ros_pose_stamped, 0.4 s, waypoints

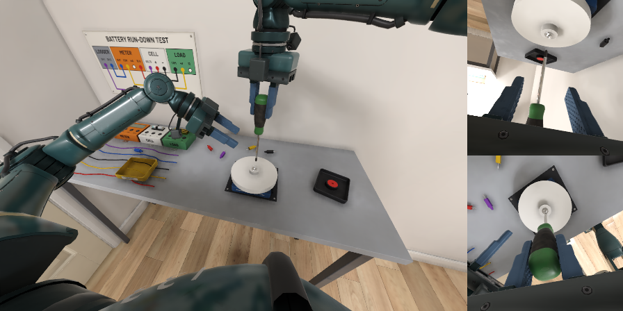R 475 44 1080, 0 0 -100, -33 -94 0, 29. L 465 111 1003, 15 -80 -58, 99 15 4, 56. Base. Camera 111 21 1243, 74 19 -65, 25 -97 0
right_pose: {position: {x: 0.4748, y: 0.0440, z: 1.0801}, orientation: {x: 0.986, y: -0.168, z: -0.001, w: 0.002}}
right_gripper: {position: 0.0289}
left_pose: {position: {x: 0.4650, y: 0.1105, z: 1.0028}, orientation: {x: 0.585, y: 0.671, z: -0.284, w: 0.357}}
left_gripper: {position: 0.0557}
base: {forward: 0.0000, left: 0.0000, turn_left: 0.000}

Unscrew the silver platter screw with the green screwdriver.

right_pose: {position: {x: 0.4761, y: 0.0442, z: 1.0765}, orientation: {x: 0.841, y: -0.541, z: -0.002, w: 0.003}}
right_gripper: {position: 0.0000}
left_pose: {position: {x: 0.4705, y: 0.1098, z: 0.9828}, orientation: {x: 0.637, y: 0.688, z: -0.230, w: 0.262}}
base: {forward: -0.0001, left: 0.0000, turn_left: 0.000}
